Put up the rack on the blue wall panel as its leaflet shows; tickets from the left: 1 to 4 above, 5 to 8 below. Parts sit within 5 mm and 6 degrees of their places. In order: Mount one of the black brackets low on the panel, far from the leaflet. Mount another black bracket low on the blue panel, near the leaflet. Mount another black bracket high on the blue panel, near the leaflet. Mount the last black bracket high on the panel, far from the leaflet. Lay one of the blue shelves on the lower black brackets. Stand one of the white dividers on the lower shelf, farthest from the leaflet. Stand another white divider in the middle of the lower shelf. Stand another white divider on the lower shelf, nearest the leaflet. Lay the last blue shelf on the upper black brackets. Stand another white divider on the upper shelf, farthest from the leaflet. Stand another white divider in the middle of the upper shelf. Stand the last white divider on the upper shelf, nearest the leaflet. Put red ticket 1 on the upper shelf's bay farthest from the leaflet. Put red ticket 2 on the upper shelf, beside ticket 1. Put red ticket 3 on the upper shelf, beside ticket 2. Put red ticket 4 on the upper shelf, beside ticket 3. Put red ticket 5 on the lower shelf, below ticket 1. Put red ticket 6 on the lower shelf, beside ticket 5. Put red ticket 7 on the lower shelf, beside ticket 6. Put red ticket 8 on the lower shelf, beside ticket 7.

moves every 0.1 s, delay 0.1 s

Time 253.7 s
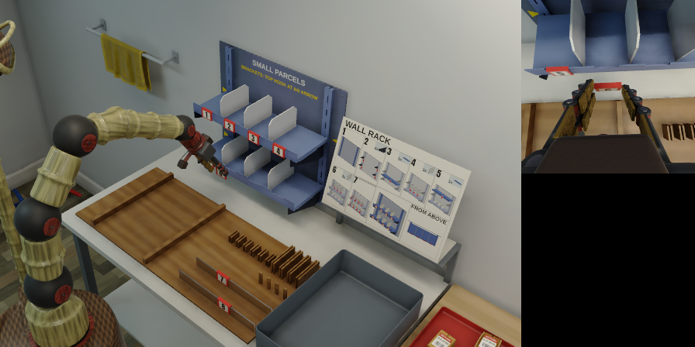C538 R465816670536584540575500434049e384716564

R513499514
R508499507
hold
hold
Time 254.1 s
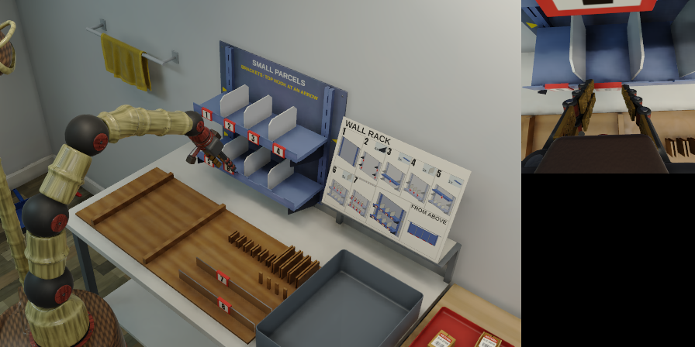C538 R471817676536584540575500434049e388719569

hold
hold
hold
R501501502
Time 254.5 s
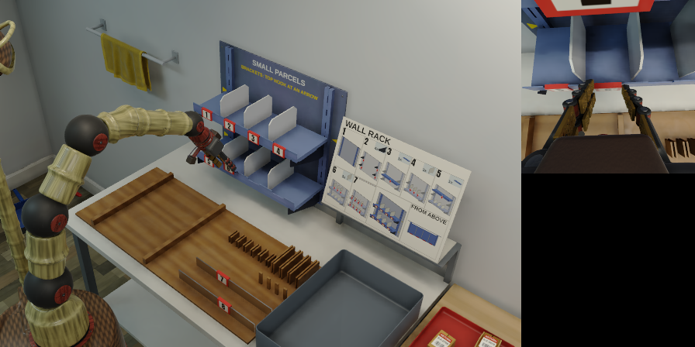C538 R471816676536584541575500434049e388719569

R503503504
R503506503
R502507501
R500508499
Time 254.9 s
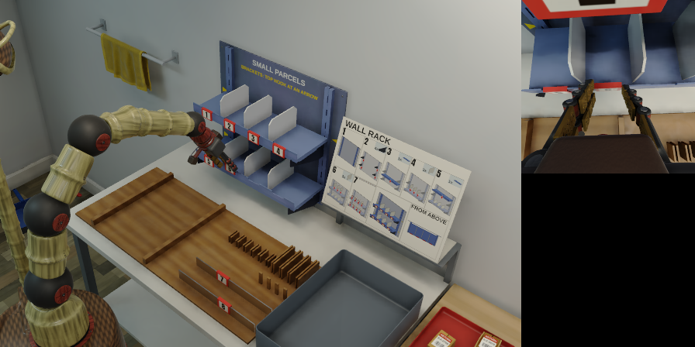C538 R472818678536584540575500434049e389721571

R499507498
R499504499
hold
R500498499
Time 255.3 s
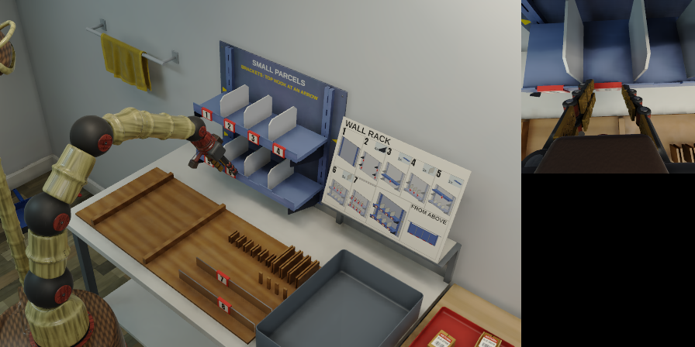C538 R472822678536584541575500434049e390722572

hold
R500498499500500500512
hold
hold
hold
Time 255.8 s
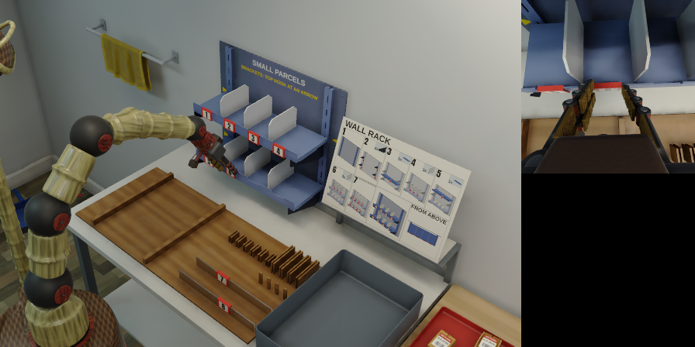C538 R472822678536584540575500434049e390722572

hold
hold
hold
hold
hold
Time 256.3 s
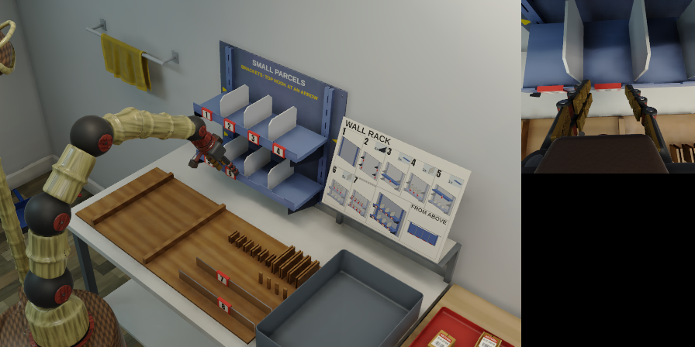C538 R472822678536584540575500434061e390722572

hold
hold
R499497498
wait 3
R495490493
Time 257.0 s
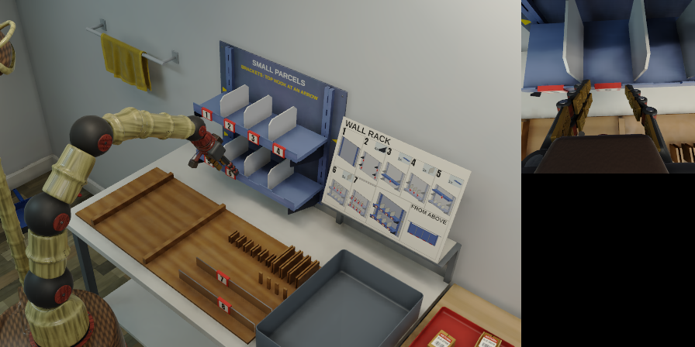C538 R472822678536584540575500434061e390722572

R490483485
R489482471
R491491459
R496499451
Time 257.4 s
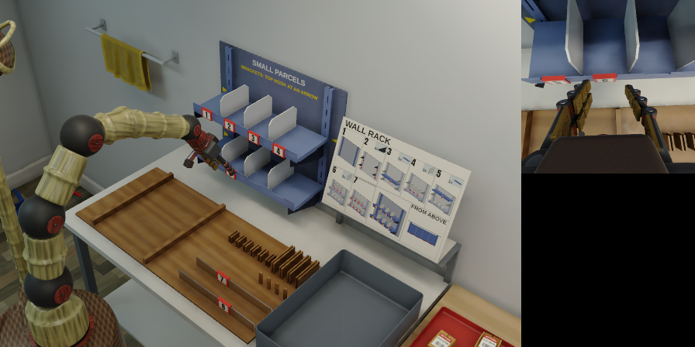C538 R469817669536584541575500434061e386718566

R500504449
R501507447
R501506446
R500506445
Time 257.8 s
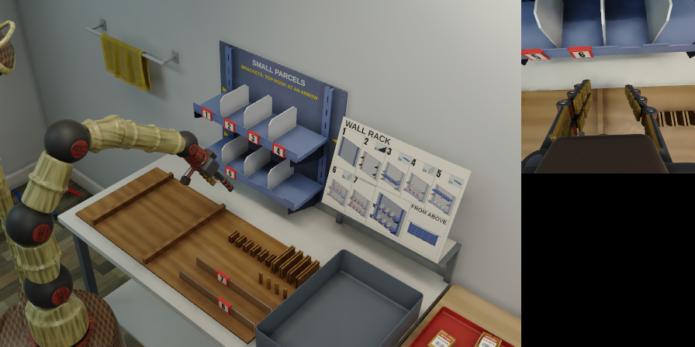C538 R469819648536584541575500434061e381713553

R501505446
R501506446
R501506446
R501506446
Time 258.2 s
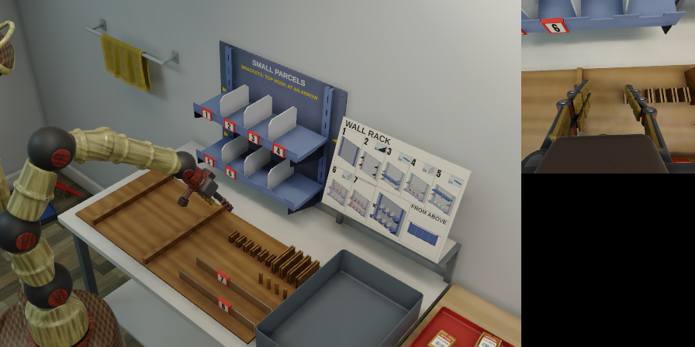C538 R469822626536584541575500434061e375711542

R501506446
R501507446
R501507446
R501506446
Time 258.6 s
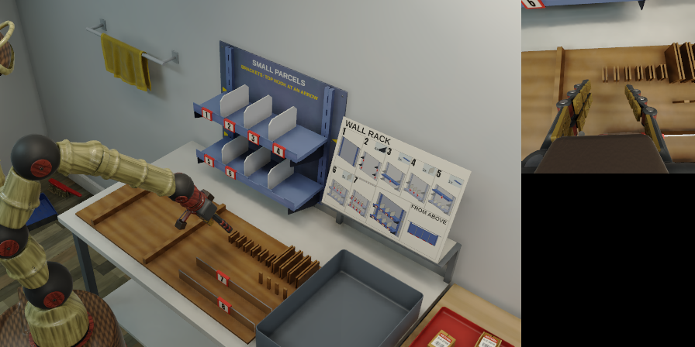C538 R469825604536584541575500434061e368711534

R501506446499501501500
R501506446
R501508447
R501514455
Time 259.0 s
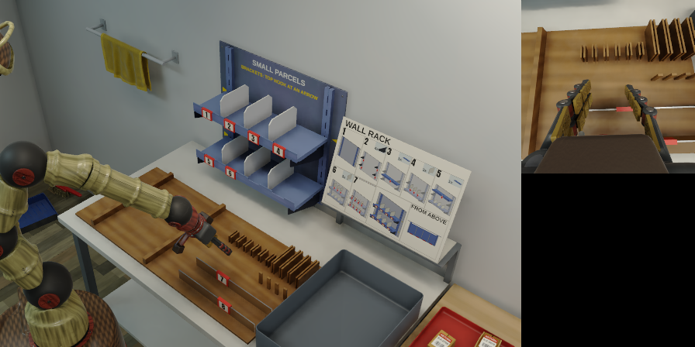C538 R470828581535584541575500434061e362713529

R501519465
R500522479
R500519490
R499511497
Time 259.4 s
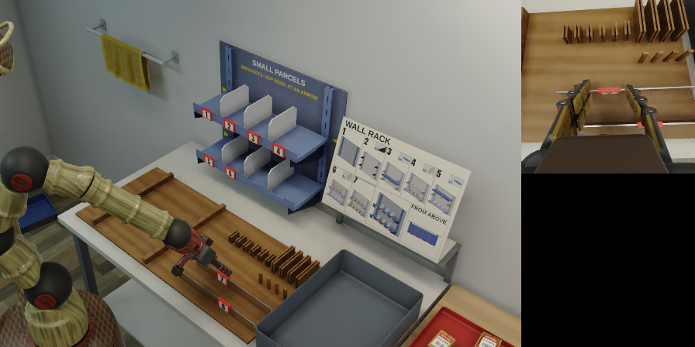C538 R470837569535584541575500434061e363716528

hold
hold
hold
hold
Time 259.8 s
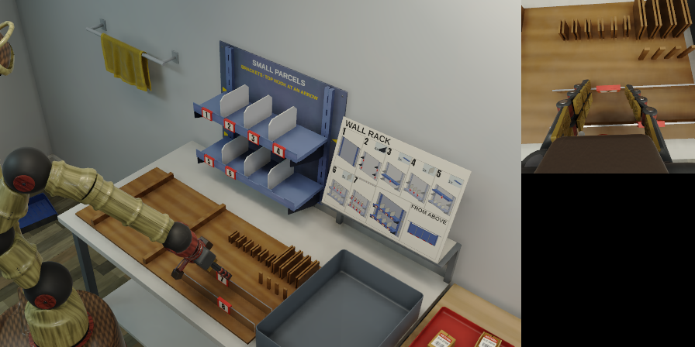C538 R470839569535585540575500434061e364716528

hold
R500499500
hold
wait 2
R499505499
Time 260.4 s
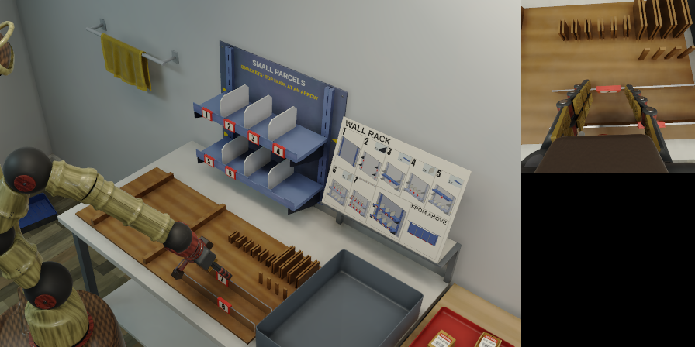C538 R470839569535585540575500434061e364716528

R499511499
R500513499
R500510499
R499506499
